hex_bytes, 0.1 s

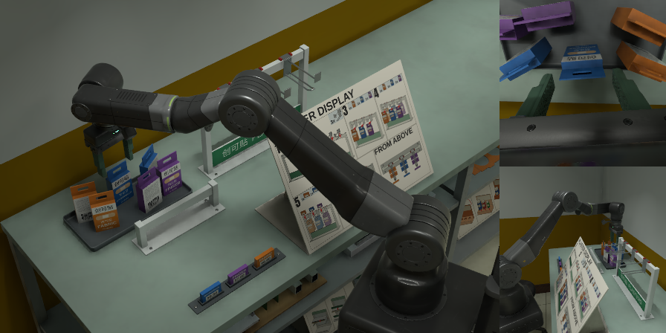R -333 1240 1385, 0 100 0, -69 0 -72, 70. Base. Camera 1363, -1 67 74, 100 2 0

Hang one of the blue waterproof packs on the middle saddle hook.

8008048568008008005E4800800800
